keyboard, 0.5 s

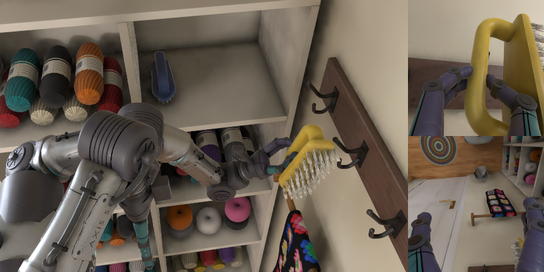R -77 506 284, 6 100 1, -15 0 99, 83, tips 0 -50 96, 8 49 97, -8 49 97. L 165 611 504, 76 -65 -3, -1 3 -100, 10, tips 0 12 95, 8 -8 97, -8 -10 97. Camera 798, 0 75 66, 100 0 0

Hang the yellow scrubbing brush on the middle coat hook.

L> d2 s2 l1 x10
